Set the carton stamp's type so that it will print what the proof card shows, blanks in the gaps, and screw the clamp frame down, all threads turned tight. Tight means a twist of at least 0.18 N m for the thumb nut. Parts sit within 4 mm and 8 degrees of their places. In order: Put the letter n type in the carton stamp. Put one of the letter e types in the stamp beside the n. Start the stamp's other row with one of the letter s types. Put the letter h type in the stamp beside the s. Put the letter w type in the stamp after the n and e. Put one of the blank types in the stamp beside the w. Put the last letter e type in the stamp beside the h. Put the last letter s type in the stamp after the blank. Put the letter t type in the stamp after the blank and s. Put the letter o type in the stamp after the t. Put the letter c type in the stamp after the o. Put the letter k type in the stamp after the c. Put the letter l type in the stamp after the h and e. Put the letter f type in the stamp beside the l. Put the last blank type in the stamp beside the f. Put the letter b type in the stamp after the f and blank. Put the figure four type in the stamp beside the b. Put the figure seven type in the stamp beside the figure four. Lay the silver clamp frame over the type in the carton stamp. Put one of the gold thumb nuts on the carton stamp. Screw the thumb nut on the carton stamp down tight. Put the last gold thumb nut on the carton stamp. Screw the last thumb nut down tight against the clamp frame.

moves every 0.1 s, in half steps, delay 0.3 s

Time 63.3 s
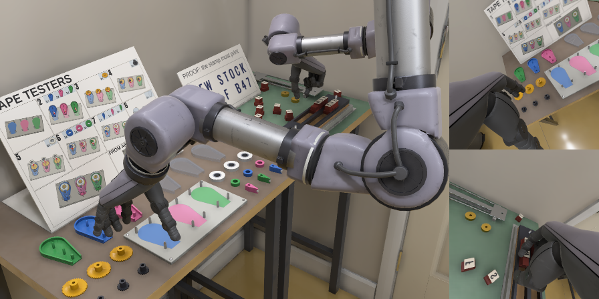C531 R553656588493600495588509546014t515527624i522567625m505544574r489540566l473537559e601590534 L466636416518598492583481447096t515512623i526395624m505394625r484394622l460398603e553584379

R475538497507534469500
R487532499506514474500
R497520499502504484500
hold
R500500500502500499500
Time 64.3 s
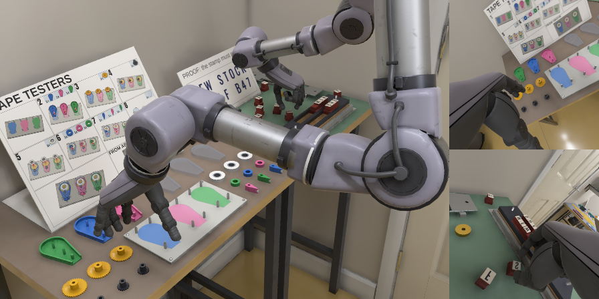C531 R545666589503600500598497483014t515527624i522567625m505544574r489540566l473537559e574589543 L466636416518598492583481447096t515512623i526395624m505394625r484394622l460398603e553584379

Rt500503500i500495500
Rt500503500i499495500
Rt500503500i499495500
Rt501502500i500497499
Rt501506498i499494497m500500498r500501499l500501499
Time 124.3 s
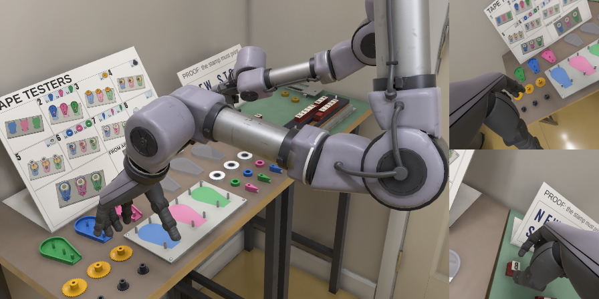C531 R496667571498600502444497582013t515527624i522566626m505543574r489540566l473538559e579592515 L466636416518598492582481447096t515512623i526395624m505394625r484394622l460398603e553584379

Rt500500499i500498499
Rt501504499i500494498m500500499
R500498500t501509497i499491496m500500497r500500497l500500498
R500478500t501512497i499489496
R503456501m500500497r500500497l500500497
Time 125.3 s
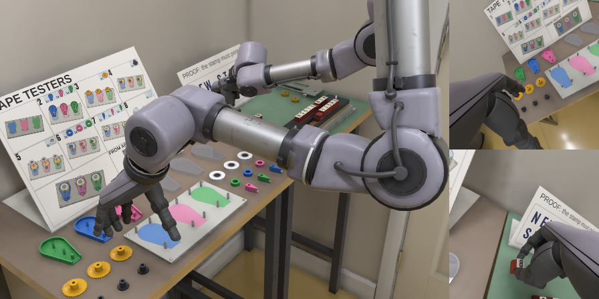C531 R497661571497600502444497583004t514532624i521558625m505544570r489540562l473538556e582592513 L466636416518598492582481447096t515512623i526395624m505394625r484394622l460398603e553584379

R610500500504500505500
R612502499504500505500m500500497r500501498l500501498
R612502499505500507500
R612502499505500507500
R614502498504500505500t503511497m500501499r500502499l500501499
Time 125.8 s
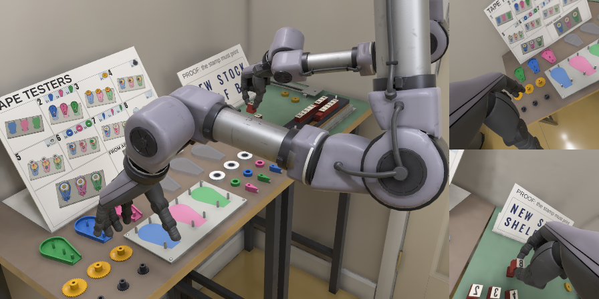C531 R520653570494600505444493583004t514532624i521558625m505544565r488541557l473538553e606589510 L466636416518598492582481447096t515512623i526395624m505394625r484394622l460398603e553584379

R608500499504500505500
R597502499502500506500
R571514499502500504500
R546524501
R522528500
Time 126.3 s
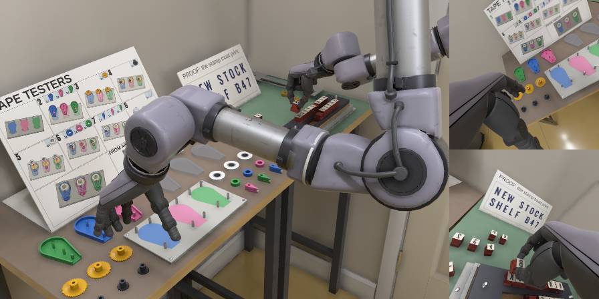C531 R550653570489599509445486582004t514532624i521558625m505544563r488543556l472540551e636575514 L466636416518598492582481447096t515512623i526395624m505394625r484394622l460398603e553584379

R509528501
R500518500
hold
hold
hold
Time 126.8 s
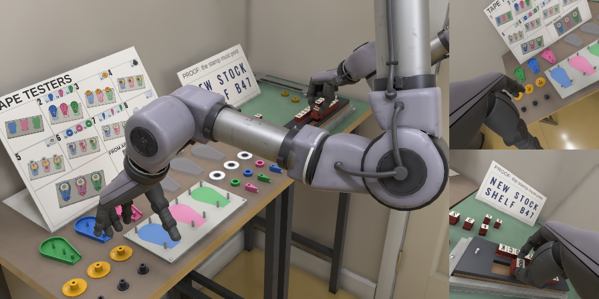C531 R562659570487599510445485582004t514532624i521558625m505545563r488543555l472540551e643570519 L466636416518598492582481447096t515512623i526395624m505394625r484394622l460398603e553584379

R501500502501502502500
R502502506
R505502507501502502500
R504504505
R503508501499502498500
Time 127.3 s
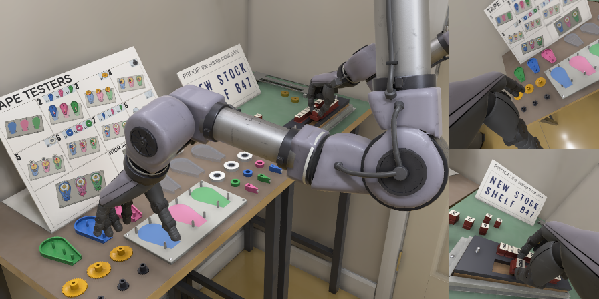C531 R562660570487599510446484583004t514532624i521558625m505545563r488543555l472540551e642570519 L466636416518598492582481447096t515512623i526395624m505394625r484394622l460398603e553584379

R497508503494502492500
R493508505490500487500
R496508506488500486500
R498508505491500489500
R497508503
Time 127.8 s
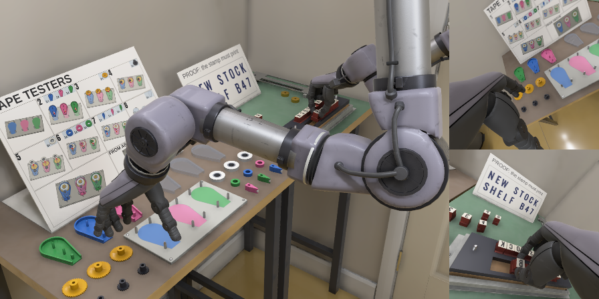C531 R562662571490599508447488584004t515532624i521558625m505545563r488543555l472540551e641571520 L466636416518598492583481447096t515512623i526395624m505394625r484394622l460398603e553584379

R500508500499500498500
R500504500499500498500
hold
hold
R501500502t502509498i499491497
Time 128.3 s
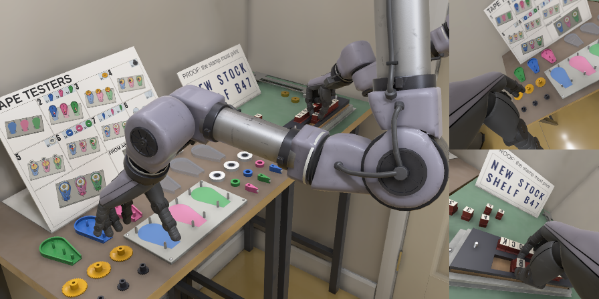C531 R562664572497600502446497584004t515532624i521558625m505545563r488543555l472540551e638574519 L466636416518598492583481447096t515512623i526395624m505394625r484394622l460398603e553584379

Rt501504499i500496499
R501498502t500500499i500501500
Rt500499500
R501500502i500501500
R501498502t500499500
R500484500t500498500i500502500
R500470500500498500500t500495500i500506500m500499502r500499502l500499502
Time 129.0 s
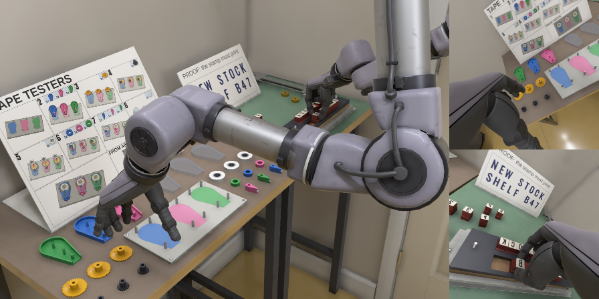C531 R562663572497600502446497584007t514530624i522560626m505545563r488543555l472540551e638574519 L466636416518598492583481447096t515512623i526395624m505394625r484394622l460398603e553584379

R497466499500490500500m500499506r500499505l500499504
R491468499500476500500t500498500i500504500m500498507r500499505l500499505
R481478501500452500500t500501500i500502500m500500506r500499505l500499505
R475490502500430500500m500500505r500499505l500499504
R470496501500424500500r500499504
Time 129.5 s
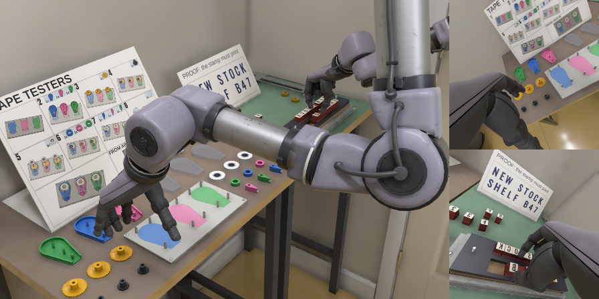C531 R561657572497600502441497581014t514525624i522565626m505543567r488542559l473539554e641571520 L466636416518598492582481447096t515512623i526395624m505394625r484394622l460398603e553584379

R470498500500426500500r500499503
R469498498500424500500m500501501l500500501
R470498500500422500500
R470500500500418500500
R467500499497410499500
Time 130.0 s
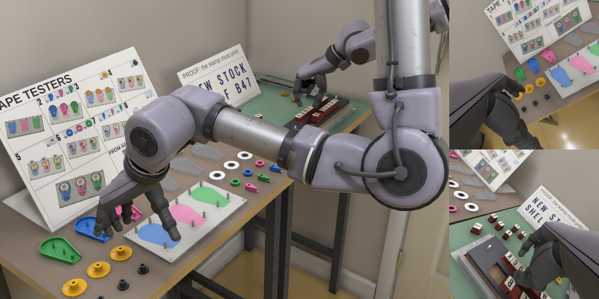C531 R554655572497600500404497529013t515526624i522566626m505543573r489541566l473538559e643568534 L466636416518598492582481447096t515512623i526395624m505394625r484394622l460398603e553584379

R464498497499408498500
R462496496503406497500
R465498493508408492500
R464500491515410489500
R466500490522410491500
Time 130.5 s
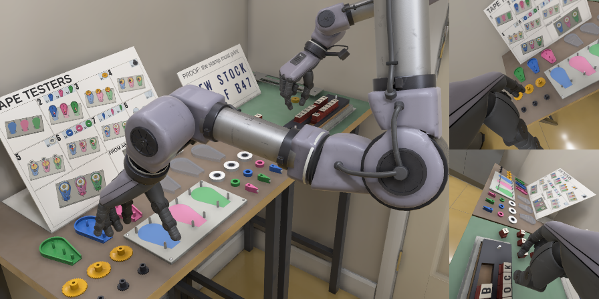C531 R545655571498600500413498450014t515526624i522566626m505544574r489540566l473538560e633567558 L466636416518598492582481447096t515512623i526395624m505394625r484394622l460398603e553584379

R468502491526410494500
R471502493525410498500
R472502494515408500500
R472506496506410498500
R471514499503408497500
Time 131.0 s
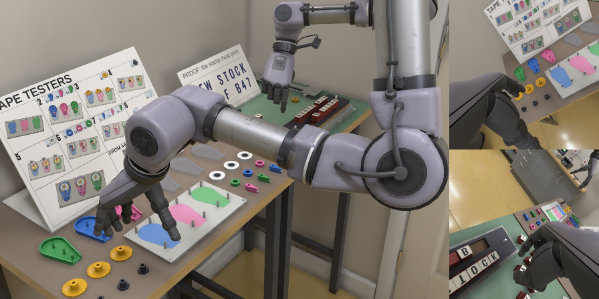C531 R536655570496598517481516403014t515527624i522567626m505544574r489540566l473538560e611582552 L466636416518598492583481447096t515512623i526395624m505394625r484394622l460398603e553584379

R473522498499416492500
R476532499489430479500
R477536501483452468500
R484534502485474469500
R494524500491490478500
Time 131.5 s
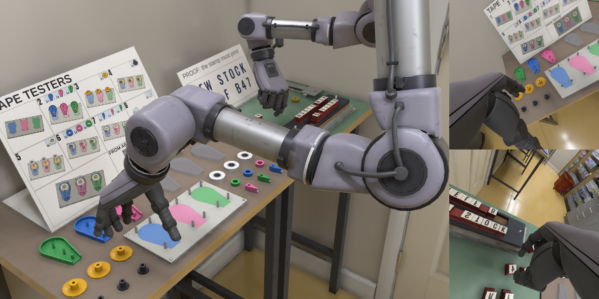C531 R529659569485598510558517421014t515527624i522567626m505544574r489540566l473538560e586590540 L466636416518598492583481447096t515512623i526395624m505394625r484394622l460398603e553584379

R501512497
hold
R500500500
hold
R500504500t501502500i500497500
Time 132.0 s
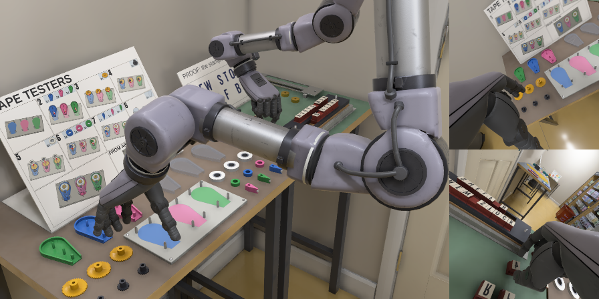C531 R526666569502600498573497431014t515527624i522567626m505544574r489540566l473538560e563587540 L466636416518598492583481447096t515512623i526395624m505394625r484394622l460398603e553584379

R503520501t500504500i499495500
R504528500t500504500i499494500
R502516499t500504500i499494500
Rt500503501i499494500
R500500500t500499500
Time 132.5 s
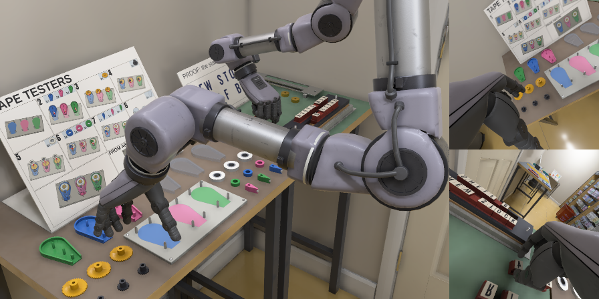C531 R527669569502600499573497431009t515529624i522563626m505544574r489540566l473538560e562587541 L466636416518598492583481447096t515512623i526395624m505394625r484394622l460398603e553584379

Rt501503499i500495498
Rt501508497i499492496m500500497r500500498l500500498
R500496500503500503500t501513496i499490495r500500497
R502480499508500514500m500500497r500500497l500500497
R507462497513504525500t502511497m500500497r500500497
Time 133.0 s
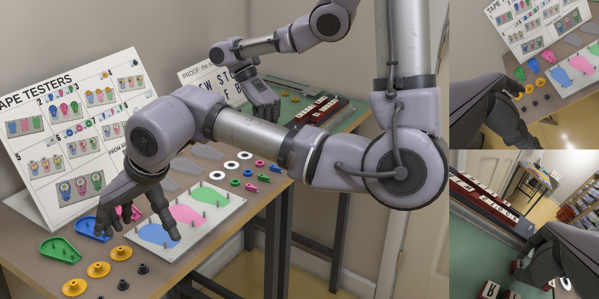C531 R527670569502600499573498431006t515530624i521558626m505544574r489540566l473538560e561587541 L466636416518598492582481447096t515512623i526395624m505394625r484394622l460398603e553584379

R514444497513516527500i499490497m500500497r500500497l500500498
R516438498512534523500m500500497r500500497l500500498
R519450499506560510500
R521468498500580500500m500500497r500501497l500501498
R523482499496590500500
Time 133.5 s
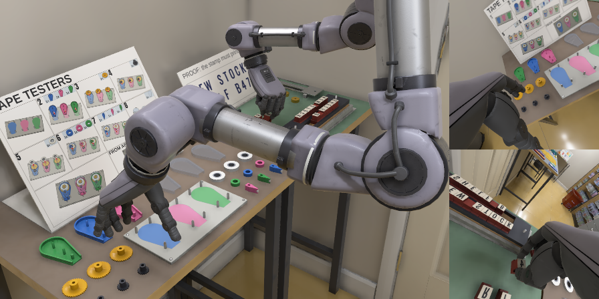C531 R528660568485598509565517426004t514532624i521558625m505544568r489540561l473538556e577591537 L466636416518598492582481447096t515512623i526395624m505394625r484394622l460398603e553584379

R525492498493592499500m500500497r500501498l500501498
R526496500484592498500
R525498503476590499500t503510497m500501498r500501499l500501498
R526498506473588503500
R531500507470590506500
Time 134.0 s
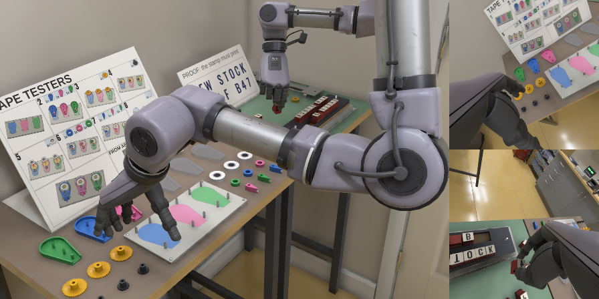C531 R534654568496599517494517402004t514532624i521558625m505544564r488542557l473539553e601587547 L466636416518598493582481447096t515512623i526395624m505394625r484394622l460398603e553584379

R533500506474590511500
R534500503481590512500
R535502501489594509500
R534502499494592507500
R529502497499582507500
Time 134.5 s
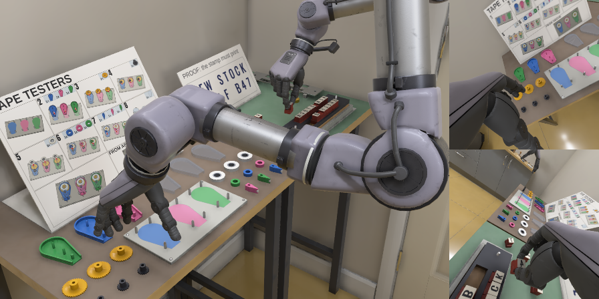C531 R542653568497600495423494437004t514532624i521558626m505545563r488542556l472540551e624571561 L466636416518598493582481447096t515512623i526395624m505394625r484394622l460398603e553584378

R527500497500576504500
R523500497502566504500
R518500497502554504500
R516502498502548504500
R514502498503546503500
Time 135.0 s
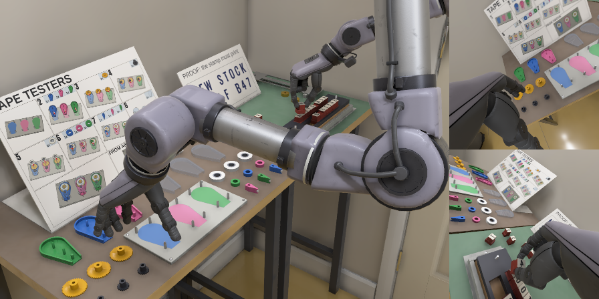C531 R550653568488599496401489510004t514532624i521558626m505545563r488542556l472540551e643565545 L466636416518598492582481447096t515512623i526395624m505394625r484394622l460398603e553584379

R516504496503544501500
R515504494501542502500
R514504497501542502500
R511502495502542504500
R511506495502542504500
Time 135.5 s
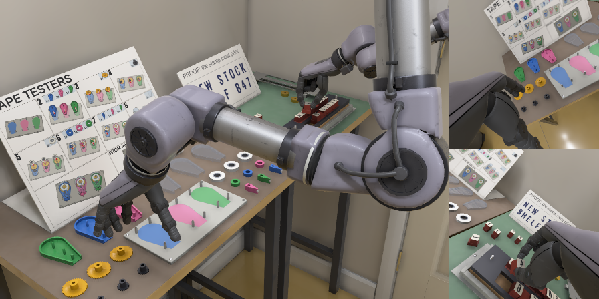C531 R555653567486599503415487552004t514532624i521558626m505545563r488542556l472540551e645568525 L466636416518598492583481447096t515512623i526395624m505394625r484394622l460398603e553584379

R514514497501544502500
R510522498501534502500
R504528498
R503524501500504500500
R501510502
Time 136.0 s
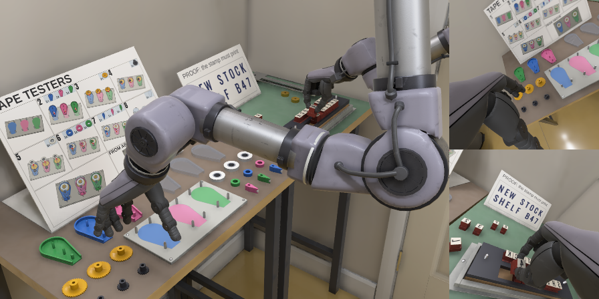C531 R558656566487599510443484580004t514532624i521558626m505545563r488542556l472540551e643570516 L466636416518598492583481447096t515512623i526395624m505394625r484394622l460398603e553584379

hold
hold
R501500502
R502502504497498497500
R502504506494498496500
R502506504497500497500
